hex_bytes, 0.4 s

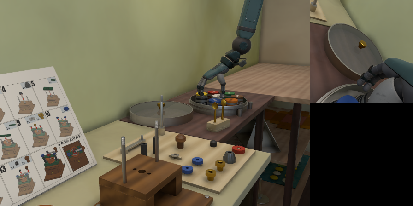R 238 311 1288, 0 100 0, -100 0 6, 62, tips 15 7 124, 24 85 125, 6 85 125. Base. Camera 1250, 0 26 97, 100 1 0

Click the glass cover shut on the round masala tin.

915C3475080280079C5EF800800800800800800800800800800800800
